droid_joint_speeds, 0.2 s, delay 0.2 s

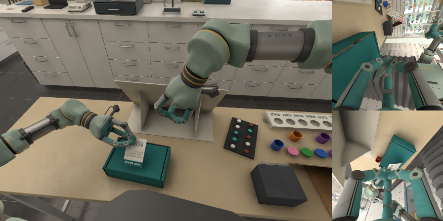R joints 107 14 -97 105 -96 74 72, 425 89 263, 1 35 -94, -100 5 1, 0, tips 0 -8 133, 7 3 134, -6 4 134. L joints 27 61 -40 96 -64 85 -90, 389 211 147, -11 -97 -23, 41 -26 87, 0, tips 0 6 146, 6 -4 147, -6 -2 146. Torso joints 434. Base. Camera 105 21 621, 68 16 -72, 23 -97 0

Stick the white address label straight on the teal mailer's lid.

[-0.39, -0.25, -0.12, 0.13, -0.33, -0.15, 1.06, 1.00, 0.000, 0.000, 0.000, 0.000, 0.000, 0.000, 0.000, 0.000, 0.000, -0.01, 0.02, -0.01, -0.09, 0.00, 0.09, -0.12, 0.89, 0.000, 0.000, 0.000, 0.000, 0.000, 0.000, 0.000, 0.000, 0.000, 0.000, 0.000, 0.000, 0.00]
